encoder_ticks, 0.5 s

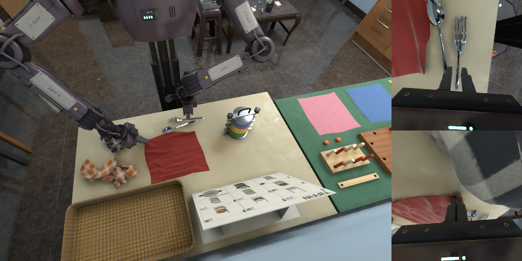R joints 65 58 -122 95 -19 12 -148, 356 -187 22, 1 57 -82, -100 0 -1, 1. L joints 50 27 -95 106 -75 -41 66, 274 56 53, 0 0 -100, -99 16 0, 19. Torso joints 848. Base. Camera 827 -47 844, -49 13 -86, 24 97 1
2784,2704,665,3130,1835,2182,361,1,2611,2357,962,3251,1197,1582,2794,19,848,0,0,2048

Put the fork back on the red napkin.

2783,2703,666,3127,1836,2188,361,0,2611,2360,950,3250,1217,1576,2818,18,848,0,0,2048
